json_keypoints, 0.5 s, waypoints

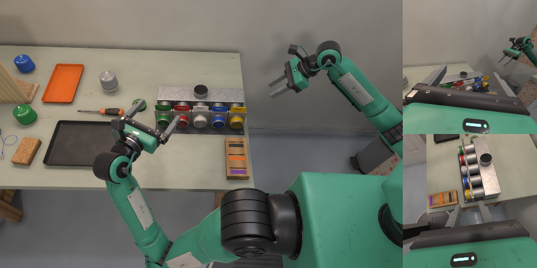R 589 100 243, 0 62 -78, 100 2 1, 43. L 389 478 335, 90 -42 -7, -42 -91 -2, 110. Base. Camera -74 362 947, 54 -1 -84, 4 -100 4
{"right": {"points": [589.2, 25.5, 336.7, 557.9, 99.4, 242.1, 620.4, 100.5, 243.0]}, "left": {"points": [280.5, 528.6, 343.6, 361.6, 419.3, 333.7, 416.5, 537.1, 336.4]}, "base": [0.0, 0.0, 0.000]}

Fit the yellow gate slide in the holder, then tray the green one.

{"right": {"points": [597.7, 170.1, 281.8, 571.4, 201.4, 166.1, 622.9, 203.0, 166.3]}, "left": {"points": [280.4, 528.7, 343.6, 361.4, 419.4, 333.7, 416.4, 537.1, 336.6]}}
